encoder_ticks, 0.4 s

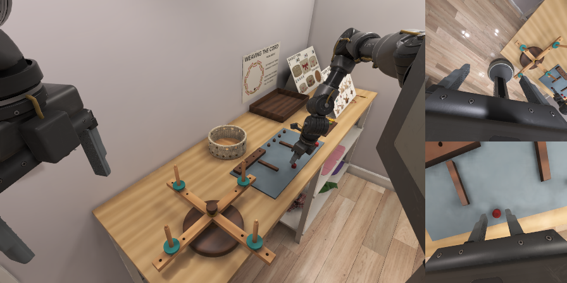R joints 62 81 -127 116 -16 -39 -46, 264 -521 858, 22 -14 -97, -51 -86 0, 40. L joints 134 14 -131 74 -78 48 139, 587 236 1352, 0 0 -100, 0 -100 0, 110. Torso joints 892. Camera 367 357 1552, 25 -78 -58, -96 -28 -5
2751,2972,600,3367,1865,1608,1524,40,3574,2211,556,2888,1163,2595,3628,110,892

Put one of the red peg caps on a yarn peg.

2653,2926,647,3306,1925,1617,1509,35,3574,2213,557,2890,1164,2593,3629,110,893
